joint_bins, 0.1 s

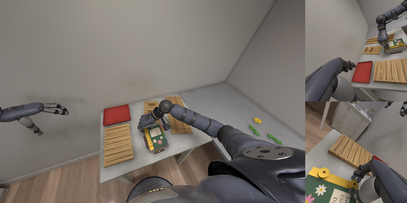R joints 27 37 -45 110 67 -68 -34, 422 -81 79, 0 3 -100, 17 99 3, 18, tips 15 30 124, 24 62 125, 6 64 125, -10 42 56, -22 42 51. L joints 55 78 -52 100 122 -62 -45, 484 315 281, 0 -24 -97, -51 84 -21, 96, tips 15 12 123, 21 -106 124, 4 -106 125, -13 -107 122, -28 -104 102. Torso joints 810. Base. Camera 126 -25 670, 64 -21 -74, -31 -95 0

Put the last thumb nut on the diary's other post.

127 128 128 128 127 129 127 7 128 128 128 128 128 128 128 128 128 128 128 128 128 128 128 128 128 128 128 128 128 128 255 128 128 128 128 128 128 128 128 128 128 128 128 128 128 128 128 128 128 128
